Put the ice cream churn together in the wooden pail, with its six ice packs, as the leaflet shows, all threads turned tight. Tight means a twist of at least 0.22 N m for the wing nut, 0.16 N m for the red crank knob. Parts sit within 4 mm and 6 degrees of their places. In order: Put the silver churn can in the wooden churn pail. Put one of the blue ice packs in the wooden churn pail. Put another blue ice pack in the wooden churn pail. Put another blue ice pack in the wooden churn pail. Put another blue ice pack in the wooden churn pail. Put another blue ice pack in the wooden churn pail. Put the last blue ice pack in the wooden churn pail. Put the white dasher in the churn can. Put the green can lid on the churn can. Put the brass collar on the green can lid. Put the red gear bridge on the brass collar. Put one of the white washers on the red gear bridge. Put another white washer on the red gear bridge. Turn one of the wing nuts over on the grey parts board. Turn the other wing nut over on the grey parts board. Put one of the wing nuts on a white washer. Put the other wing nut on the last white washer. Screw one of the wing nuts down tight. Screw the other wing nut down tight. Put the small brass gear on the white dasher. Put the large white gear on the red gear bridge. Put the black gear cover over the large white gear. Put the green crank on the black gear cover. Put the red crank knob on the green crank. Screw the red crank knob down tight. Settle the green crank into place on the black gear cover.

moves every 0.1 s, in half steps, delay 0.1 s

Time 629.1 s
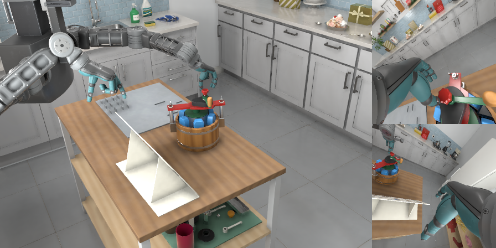C531 R422632526499600500600501509072t515488623i516605624m507544575r490540566e327628491 L513686653500600501424501435047t508486624i523424625m506424625r490460566e429637700

L521498488t509493500
L514500477t510496501
L509502472t510501501
L502502470t509505501
L494502473t506509501
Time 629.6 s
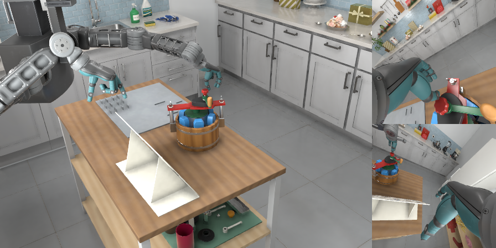C531 R423632526499600500600501509072t515488623i516605624m507544575r490540566e327628491 L518686650500600501424501435034t516473623i523424625m506424625r490460566e429636692

L487504477t503511502
L482504480t499512502
L477504486t496512501
L474504495t494511500
L476502505t493507500e503492524
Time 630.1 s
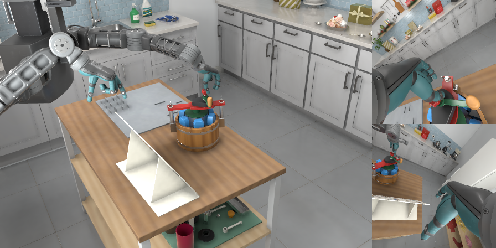C531 R422632526499600500600501509072t515488623i516605624m507544575r490540566e327628491 L515686645500600501424501435043t523482625i523424625m506424625r490460566e429637692

L482500511t493503500e503494524
L486500517t493499500
L491502519t495497500
L498500521t496495500
L504500520t498494500
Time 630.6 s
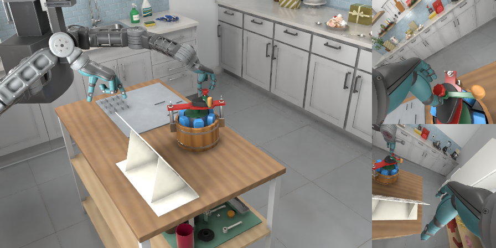C531 R422632526499600500600501509072t515488623i516605624m507544575r490540566e327628491 L510686649500600501424501435050t513489625i523424625m506424625r490460566e429637700

L511500518t500493499
L517500514t501492499
L519498509t504492499
L521498502t505494500
L523498493t507494500
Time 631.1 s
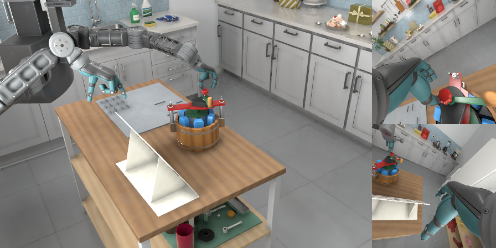C531 R422632526499600500600501509072t515488623i516605624m507544575r490540566e327628491 L513687653500600501424501435045t509484624i523424625m506424625r490460566e429637700

L521498486t508495500
L514500477t510498501
L509502472t509502501
L502502470t508506502
L496502472t506509502
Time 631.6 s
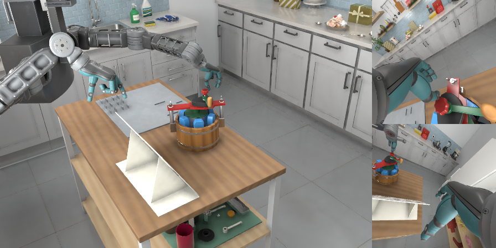C531 R423632527499600500600501509072t515488623i516605624m507544575r490540566e327628491 L518686650500600501424501435034t516473623i523424625m506424625r490460566e429636692

L492504481t503511502
L493504490t500512501
Lt497512500
Lt495511500
Lt493510500
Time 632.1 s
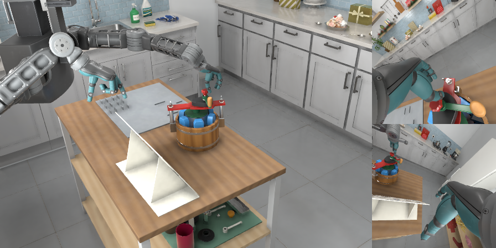C531 R423632526499600500600501509072t515488623i516605624m507544575r490540566e327628491 L518686647501600501424501434042t523481624i523424625m506424625r490460566e429636691

Lt492508500
Lt490507500
Lt490506500
Lt489505500
Lt488504499
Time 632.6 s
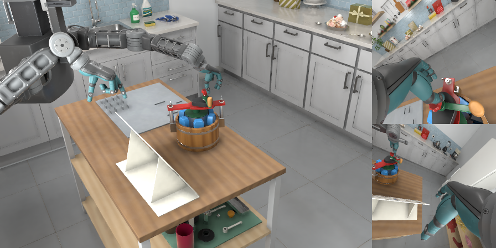C531 R423632526499600500600501509072t515488623i516605624m507544575r490540566e327628491 L518686647501600501425501434046t520485625i523424625m506424625r490460566e429637690

Lt488503499
Lt487503499
Lt487503499
Lt486502499
Lt486502499
Lt485502499
L490502501t485502499
L482504495
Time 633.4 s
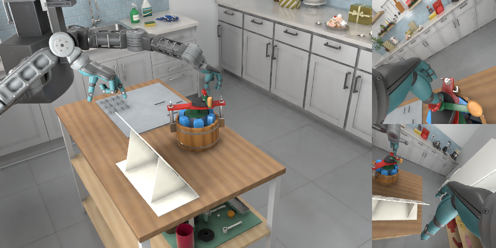C531 R423632526499600500600501509072t515488623i516605624m507544575r490540566e327628491 L518686646501600500425501434044t518484625i523424625m506424625r490460566e429637690

L476504497t484503498
L473504502
L474504510t484503498
L478502517t487498498
L487500520t495495499e501494531
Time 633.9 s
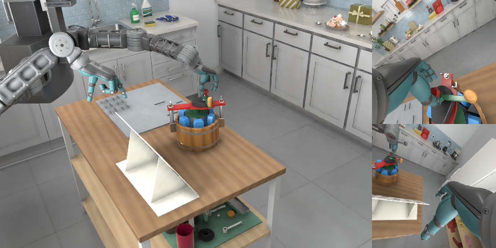C531 R422632526499600500600501509072t515488623i516605624m507544575r490540566e327628491 L512687646501600501425501434050t505489623i523424625m506424625r490460566e429637696

L491498519t503495500
L494498516t511497502
L501502518t512498502
L509502518t509499501
L515500516t507497500
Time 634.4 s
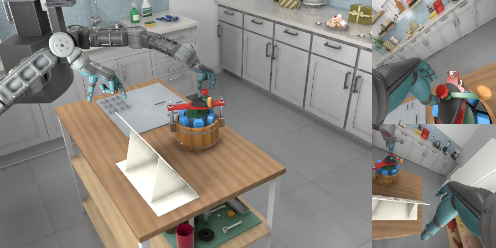C531 R422632526499600500600501509072t515488623i516605624m507544575r490540566e327628491 L511687651500600501424501435047t510486624i523424625m506424625r490460566e428637701

L520500511t507496500
L524498503t507495500
L523498493t508494500
L523498487t510493500
L516500477t512496500
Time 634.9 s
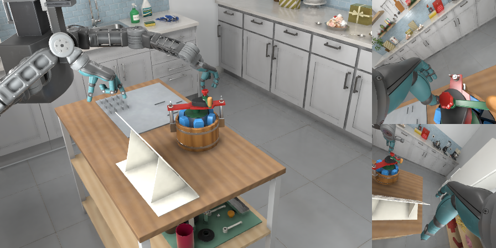C531 R422632527499600501600501509072t515488623i516605624m507544575r490540566e327628491 L516687654500600501424501435041t510481624i523424625m506424625r490460566e429637698

L511502472t511501501
L502502470t508505501
L494502471t505509501
L489504476t501510501
L484504480t498511501
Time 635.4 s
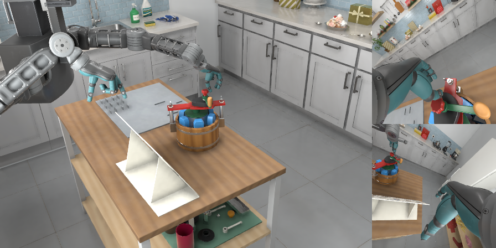C531 R423632526499600500600501509072t515488623i516605624m507544575r490540566e327628491 L517686648500600501424501435036t523476624i523424625m506424625r490460566e429637691

L477504486t496511501
L475504493t494510501
L478502504t493506501
L482498509t492502500
L486500515t492499500
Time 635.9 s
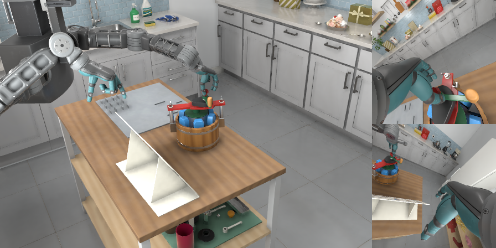C531 R422632526499600500600501509072t515488623i516605624m507544575r490540566e327628491 L512687646501600501424501435050t519490625i523424625m506424625r490460566e429637696

L489500518t494496499e500494527
L495500520t496495499
L504498522t498494499
L509500518t500494500
L515500516t501493500
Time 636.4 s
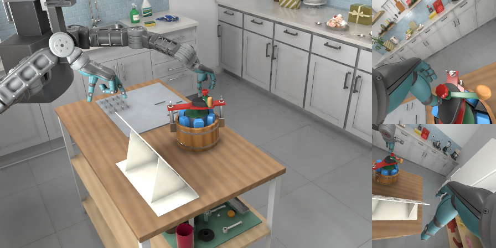C531 R422632526499600500600501509072t515488623i516605624m507544575r490540566e327628491 L511687651500600501424501435049t511488624i523424625m506424625r490460566e428637701

L514500511t503493500
Lt505494500
Lt506494500
Lt506494500
Lt507495500
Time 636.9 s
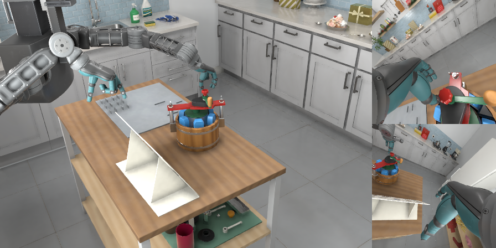C531 R422632526499600500600501509072t515488623i516605624m507544575r490540566e327628491 L512687653500600501424501435044t511483624i523424625m506424625r490460566e428637701

Lt507496500
Lt508496500
Lt508497500
Lt508497500
Lt508498500
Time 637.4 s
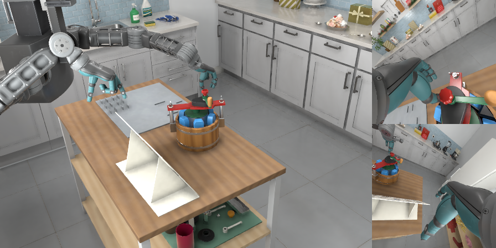C531 R422632527499600500600501509072t515488623i516605624m507544575r490540566e327628491 L512687653500600501424501435042t513481624i523424625m506424625r490460566e428637701

Lt508498500
Lt508499500
Lt509499500
hold
Lt509499500
Lt509500500
L508498493
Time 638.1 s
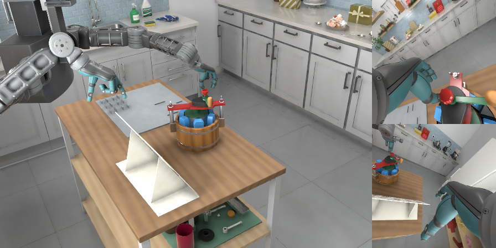C531 R422632527499600501600501509072t515488623i516605624m507544575r490540566e327628491 L512687653500600501424501435042t514481624i523424625m506424625r490460566e428637702

L517498493
L522498489
L522498483t510500500
L516500477t510502501
L509502472t508506501
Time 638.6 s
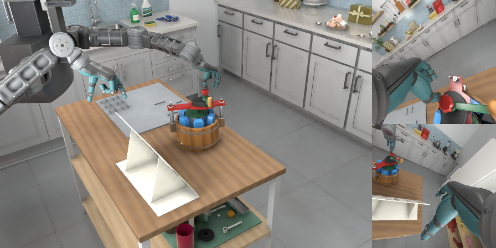C531 R423632527499600500600501509072t515488623i516605624m507544575r490540566e327628491 L517686653500600501424501435037t517476623i523424625m506424625r490460566e429637696

L502504470t505508501
L496504472t501510501
L488504474t498510501
L484504480t497510501
L479502485t495509501
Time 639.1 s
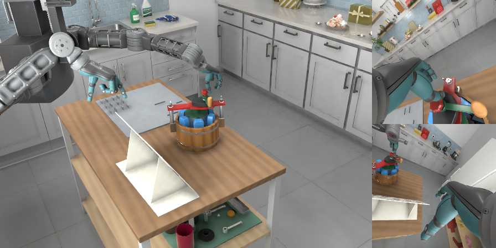C531 R423632526499600500600501509072t515488623i516605624m507544575r490540566e327628491 L517686647500600501424501435042t524481624i523424625m506424625r490460566e429637691

L475502493t494507500
L478500502t493502500
L481500508t492499499
L486500508t492497499
Lt495495499
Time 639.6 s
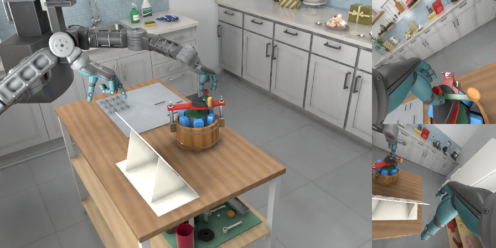C531 R422632526499600500600501509072t515488623i516605624m507544575r490540566e327628491 L511687646501600501424501435050t516489625i523424625m506424625r490460566e429637696

Lt496494499
Lt498493500
Lt498493500
Lt499492500
Lt499491499
Lt500491499
Lt500490499
Lt500490499
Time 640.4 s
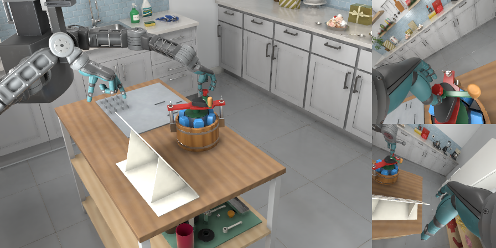C531 R422632526499600500600501509072t515488623i516605624m507544575r490540566e327628491 L510687646500600501424500435046t514486624i523424625m506424625r490460566e429637696

Lt500489499
Lt501489499
Lt501488499
hold
Lt501488499
Lt501487499
L503498512
L500498521t502487498e500492521
L502500527
L508500529t501486498
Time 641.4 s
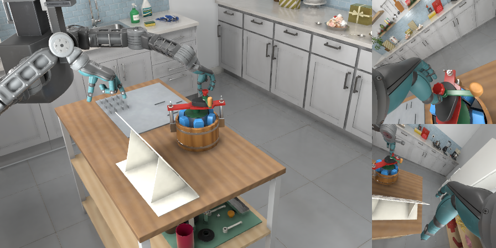C531 R422632526499600500600501509072t515488623i516605624m507544575r490540566e327628491 L510687648500600501424500435045t514484624i523424625m506424625r490460566e429637700

L516498525
L520498519
L522498510t506491499
L521498502t506496500
L521500494t506500500
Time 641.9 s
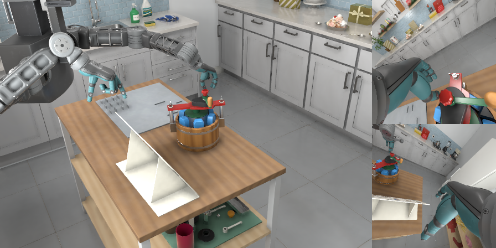C531 R422632526499600500600501509072t515488623i516605624m507544575r490540566e327628491 L514687653500600501424501435032t515471623i523424625m506424625r490460566e429637700

L518500489t503505501
L512500490t502507501
Lt502509501
Lt502510501
Lt502511501
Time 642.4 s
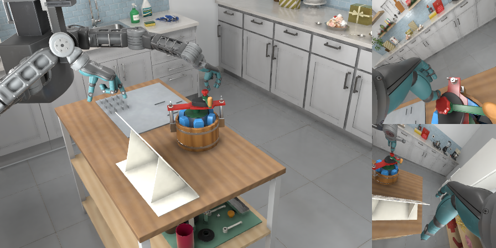C531 R423632527499600500600501509072t515488623i516605624m507544575r490540566e327628491 L517687652500600501424501435035t516474623i523424625m506424625r490460566e429636696

Lt502512502
Lt502513502
Lt501514501
Lt501515501
Lt501516501
Lt500516501
Lt500517500
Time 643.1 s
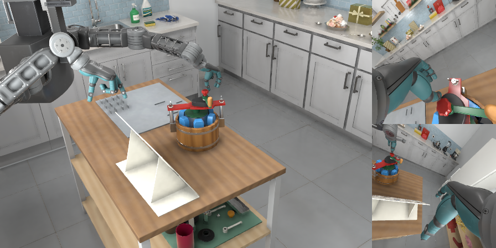C531 R423632527499600501600501509072t515488623i516605624m507544575r490540566e327628491 L518686653501600501425501434039t516479624i523424625m506424625r490460566e429636696

Lt500517500
Lt500518500
L492504488t500518500
Lt499519500
L494504485
L496504478t499520500
L496504472
L492504465t501521500
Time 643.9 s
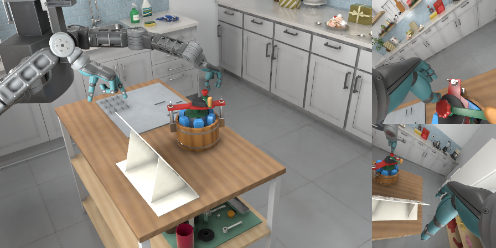C531 R423632527499600501600501509072t515488623i516605624m507544575r490540566e327628491 L519686652501600501425501434040t514480624i523424625m506424625r490460566e429636694

L487504464
L486506473t499523499
hold
Lt492512498
Lt494502499
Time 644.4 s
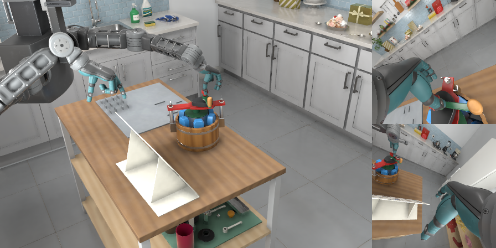C531 R422632526499600500600501509072t515488623i516605624m507544575r490540566e327628491 L517687647500600501424501435062t517501623i523424625m506424625r490460566e429637690

Lt495495500
Lt495490501
Lt495487501
Lt496486501
Lt496483500
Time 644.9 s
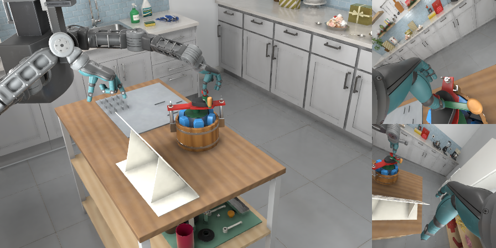C531 R422632526499600500600501509072t515488623i516605624m507544575r490540566e327628491 L517687646500600501424501435059t515498624i523424625m506424625r490460566e429637690

Lt496481499
Lt496480499
Lt495480498
Lt494481498
Lt493484498
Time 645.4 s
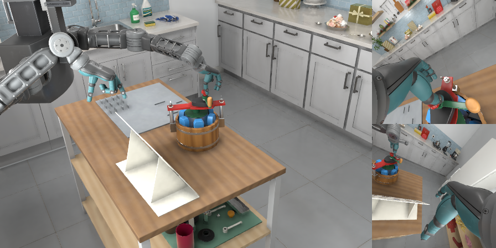C531 R422632526499600500600501509072t515488623i516605624m507544575r490540566e327628491 L517687646500600500424500434042t518482624i523424625m506424625r490460566e429637690

Lt492489498
Lt491495499
L497504503t491501500
L488504489t492506500
L479504479t492509501
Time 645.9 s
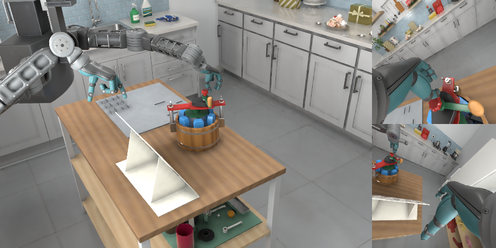C531 R423632526499600500600501509072t515488623i516605624m507544575r490540566e327628491 L517686646501600501425501434027t515467622i523424625m506424625r490460566e428637690

L466504475t493514502
L456504479501502502500t493520503
L455506496t490524503
L468506513t491519500
L486500510t502505500
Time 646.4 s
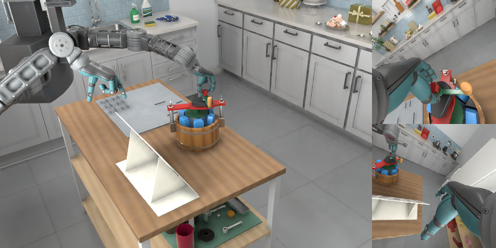C531 R422632527499600501600501509072t515488623i516605624m507544575r490540566e327628491 L509687644500600501424501435047t508486624i523424625m506424625r490460566e429638695

L496498501t506497500e500494506
Re502504499 Lt507494501e498492501
hold
hold
hold
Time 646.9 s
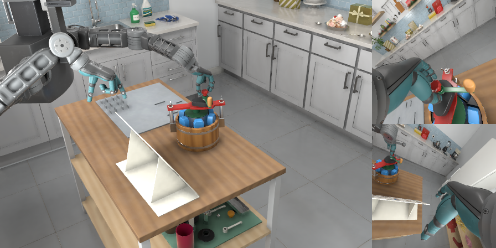C531 R422632526499600500600501509072t515488623i516605624m507544575r490540566e328628491 L508687644500600501424501435044t515483625i523424625m506424625r490460566e429637696

hold
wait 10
Lt500495500i501504500m500505500
hold
Lt500495500i500504500m500505500
Lt500495500i500504500m500505500
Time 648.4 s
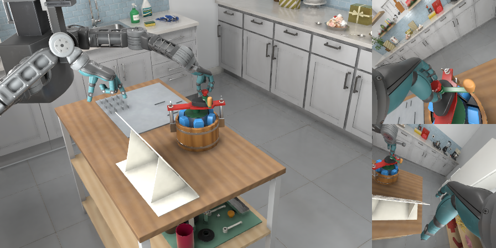C531 R422632526499600500600501509072t515488623i516605624m507544575r490540566e328628491 L508687644500600501424501435035t515478625i524428625m506429625r490460566e429637696

Lt500495500i500504500m501505500
Lt500495500i500504500m501505500
Lt500494500i500504501m500505500
Lt500499499i500504500m500500499
Lt500498499i500501500m500502499
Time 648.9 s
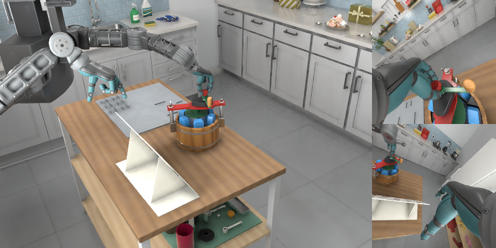C531 R422632526499600500600501509072t515488623i516605624m507544575r490540566e328628491 L508687644500600501424501435026t515475625i524433626m506433626r490460566e429637696

Lt501488497i499504499m500506498r500500499
Lt502478493i498508497m499511496r500500497
Lt502478493i498510497m499511496
Lt501479494r500500497
Lr500500497
hold
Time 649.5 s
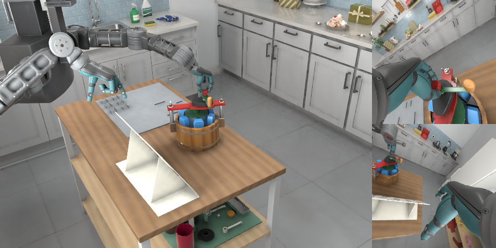C531 R422632526499600500600501509072t515488623i516605624m507544575r490540566e328628491 L508687644500600501424501435023t515472624i523434625m506434625r490460562e429637696

Lr500499497
hold
Lr500499497
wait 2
L500500500500510500500r500499498
L500500500500534500500
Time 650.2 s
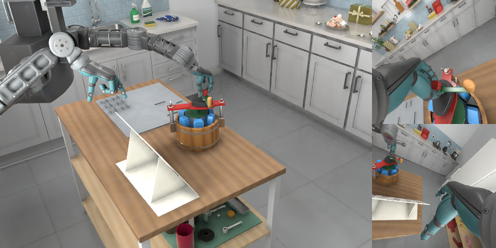C531 R422632526499600500600501509072t515488623i516605624m507544575r490540566e328628491 L508687644500600501422501437023t515472624i523434625m506434625r490458557e429637697

L500500500500556500500
L500500500500572500500t500479493i499510497m500511496r500499499
L500498500498580501500t501476492i499511497m500513496e490496574
L500498500498582501500t501473490i499513496m500514494
L500498500498582501500t501472490
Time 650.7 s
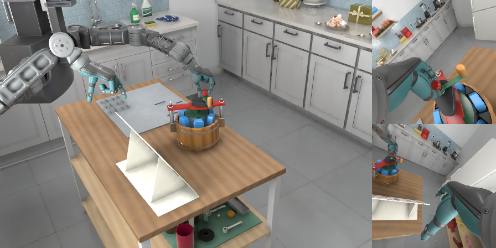C531 R422632526499600501600501509072t515488623i516605624m507544575r490540566e328629491 L508687644500600501400500498023t515472624i524434625m506434626r490457555e426637715

L500498500498582501500
L499498498498582501500
L499498498498580501500
L501498498500578500500
L501498498500572500500e502506485
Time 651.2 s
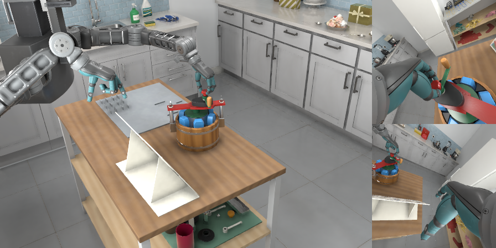C531 R422632527499600501600501509072t515488623i516605624m507544575r490540566e328629491 L508687644500600501421499561022t518472624i524434625m506435625r490457555e424641721

L499496496498558501500
L499496496498532499500t495472489m500512495
L496496495499512498500
L496496495500504500500t492472489i498514496
hold
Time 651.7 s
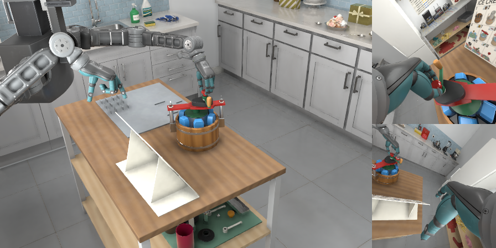C531 R422632527499600501600501509072t515488623i516605624m507544575r490540566e328628491 L509687644500600501446500584022t521472624i523433625m505436625r490457555e425642718

hold
Lt491472489i499515495
L498498494500510500500
L498496494500526500500t490472489
L498496494500536500500
L498496494500540500500
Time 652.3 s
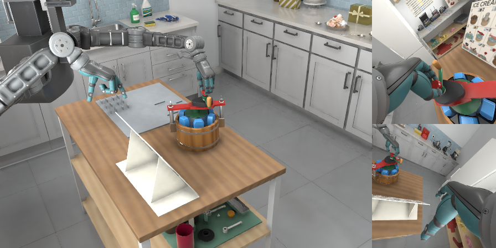C531 R422632527499600501600501509072t515488623i516605624m507544575r490540566e328628491 L509687644500600501455499590022t519472625i523433625m505436625r490457555e426643715

L496496495500534500500
Lt493473489m501509496
hold
hold
L492496494500514500500
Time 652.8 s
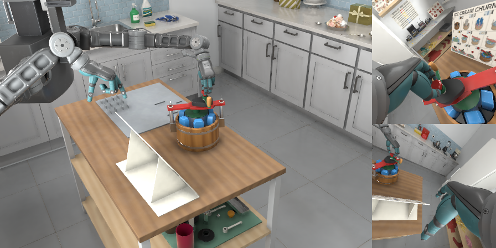C531 R423632527499600501600501509072t515488623i516605624m507544575r490540566e328628491 L509687644500600500471500596021t517471624i523433625m506438625r490457555e427643711

L492496494500524500500
L494496493501526502500
L492496494501526502500t491474490i499517495
hold
L490498493502510501500t489474489m500507497
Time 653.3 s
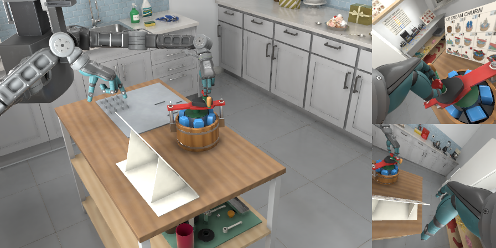C531 R423632526499600500600501509072t515488623i516605624m507544575r490540566e328628491 L509687644500600500486500599021t519471624i523432625m506439625r490457555e428642704

hold
hold
L490498495
Lt495485495i500510497m501503498
Lt499499500i500501500m500501500
Lt500502500i500498500m500498500
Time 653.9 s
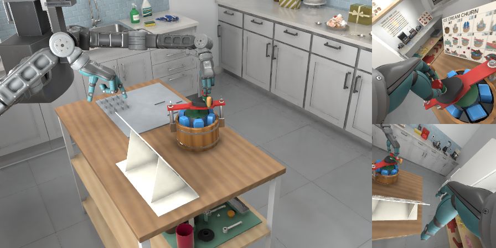C531 R423632526499600501600501509072t515488623i516605624m507544575r490540566e328628491 L509687644500600501488499599022t519472624i523431625m505439625r490457555e428642704

Lt499504500i500496500m500496500
Lt499508500i500491500m500488500r500501502
Lt498509500i500493500m501485500r500502506
Lt497507500i500498500m501488500r500502507
L501500502500500500500t498502500m501496500r500502507
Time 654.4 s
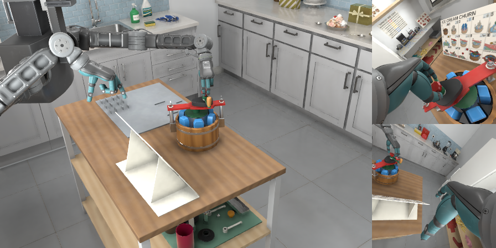C531 R422632526499600500600501509072t515488623i516605624m507544575r490540566e328628491 L508687643500600501490499599044t517483625i523423626m505424625r490459560e428642703

Lt498499500i501501500m501501500r500501505
hold
hold
Lr500500501
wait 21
L500482500500498500500t500499500i500501500m500501500
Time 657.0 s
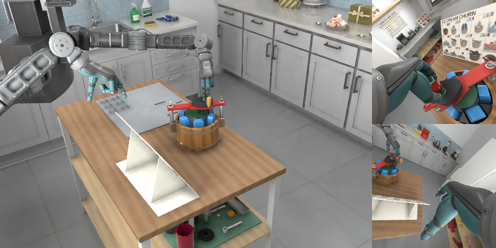C531 R422632526499600500600501509072t515488623i516605624m507544575r490540566e328628491 L508687644500600501490499599042t515482625i524424626m506425625r490460566e428642703

L501466498500494500500
L504464486500482500500
L505474474500472500500
L505484467500466500500e500490513
L505490467500464500500e500486513
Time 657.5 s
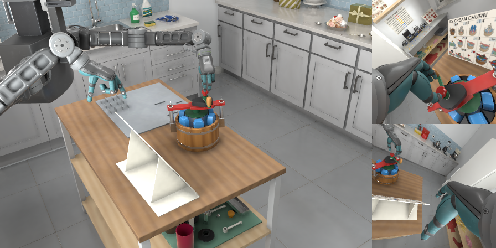C531 R422632526499600500600501509072t515488623i516605624m507544575r490540566e328629491 L509680640500600501474499597041t515481625i524425626m506426625r490460566e428639706

L506494469500466500500e498492507
L506498469499466498500
L505502467499464498500
L506502469500464500500
L505504467500466500500
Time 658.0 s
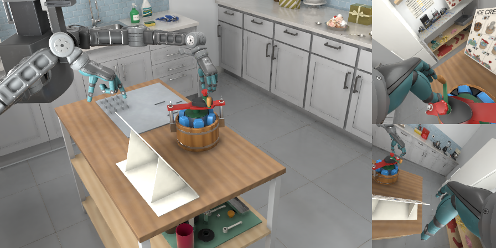C531 R422632526499600500600501509072t515488623i516605624m507544575r490540566e328628491 L511679631500600501443499582041t515481625i524425626m506426625r490460566e428637706

L507510467499466498500
L504518472500470500500
L504526478500476500500
L503532489500486500500
L499534496
